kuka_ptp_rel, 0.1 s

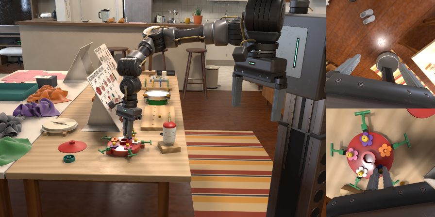R joints 81 51 -106 89 -61 -7 -69, 543 -395 60, 10 3 -99, 28 -96 0, 13. L joints 124 33 -113 97 -84 27 150, 544 295 370, 0 0 -100, 0 -100 0, 110. Torso joints 797. Base. Camera 1104 793 597, -50 -81 -31, -85 52 2

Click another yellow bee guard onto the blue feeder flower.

R: PTP_REL {A1 -0.31, A2 -0.11, A3 -0.03, A4 -0.10, A5 0.28, A6 -0.16, A7 -0.03}
R: GRIP(0.2)
